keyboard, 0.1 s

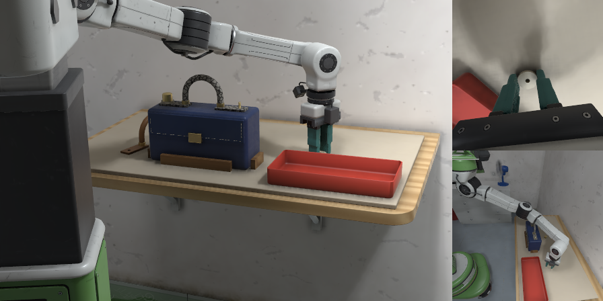R 216 560 1639, 0 100 0, 75 0 66, 30. Base. Camera 595, -1 32 95, 100 3 0

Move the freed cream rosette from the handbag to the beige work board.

> f2 z15
